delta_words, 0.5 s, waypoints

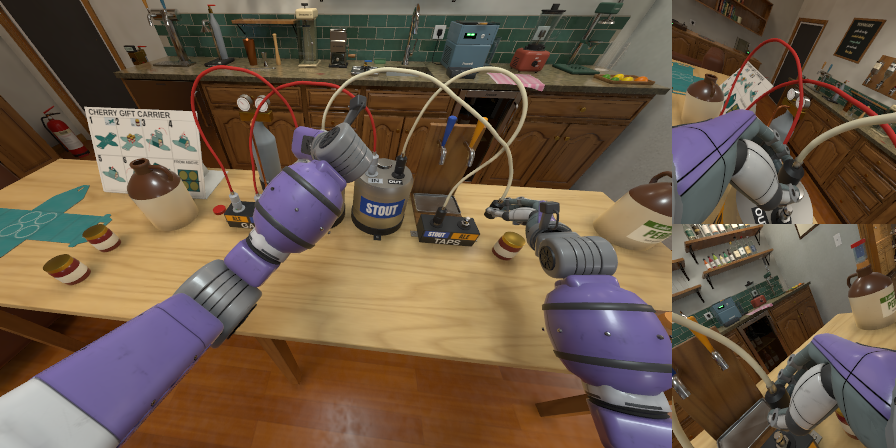R 407 374 421, -35 50 79, 90 -7 44, 21, tips 15 26 124, 24 62 125, 6 61 126, -10 43 56. L -35 253 525, 25 50 83, 95 5 -31, 21, tips 14 -26 125, 23 -62 125, 7 -62 125, -10 -43 56. Base. Head 0 46. Camera 544, 0 72 70, 100 0 0

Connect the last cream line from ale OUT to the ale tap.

R left 18 down 28 away 38 tipnear 2 tipleft 1 close 15t502519494i499492497m500490496r500500500 L right 11 down 31 away 41 tipnear 3 tipright 1 close 15t502482496i499507498m499510496r500500500 B500500500
